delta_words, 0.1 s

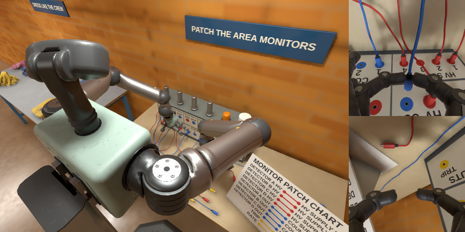R 225 917 608, 57 82 9, -7 -6 100, 26, tips 0 -23 129, 23 103 129, 0 21 130, -23 103 129. L -87 911 894, 11 92 36, -79 -14 60, 8, tips 0 17 131, 23 -77 145, 0 -9 132, -23 -86 142. Base. Camera 1071, -6 68 73, 100 9 0

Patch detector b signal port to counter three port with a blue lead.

R right 0 open 1t500500500i500500500m500500500r500500500 L right 7 up 6 away 9 tipnear 1 cw 2 close 8t500489493i500500500m500517489r500499499 B500500500
